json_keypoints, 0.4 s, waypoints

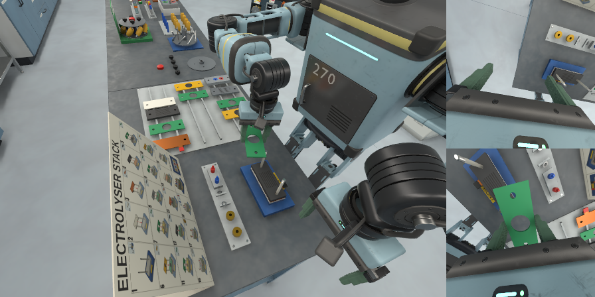R 402 12 164, 1 1 -100, 90 -44 0, 55. L 475 336 226, 0 0 -100, -13 -99 0, 110. Base. Camera 713 333 619, -35 -54 -76, -88 48 6
{"right": {"points": [401.3, 11.8, 283.7, 368.6, 29.1, 163.5, 436.0, -4.3, 163.9]}, "left": {"points": [474.5, 335.3, 346.3, 466.0, 271.3, 226.1, 483.0, 400.1, 226.5]}, "base": [0.0, 0.0, 0.000]}

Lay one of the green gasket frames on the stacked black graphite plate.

{"right": {"points": [383.8, 101.4, 273.0, 348.2, 108.3, 153.0, 419.9, 97.5, 153.0]}, "left": {"points": [474.4, 335.4, 346.6, 465.9, 271.3, 226.5, 482.9, 400.2, 226.8]}, "base": [0.0, -0.2, 0.000]}
